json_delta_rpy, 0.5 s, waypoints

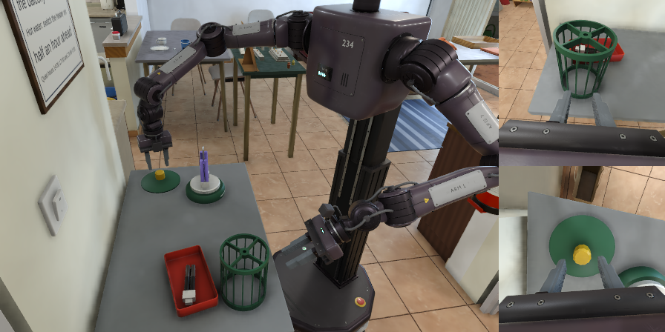R 560 -382 78, 0 0 -100, -99 14 0, 50. L 454 235 108, 75 -34 -57, -42 -91 0, 34. Base. Camera 864 635 746, -48 -68 -55, -83 56 3

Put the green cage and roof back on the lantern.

{"right": {"position": {"x": 0.5, "y": 0.9, "z": -43.6}}, "left": {"position": {"x": 50.6, "y": -22.3, "z": -15.5}}}
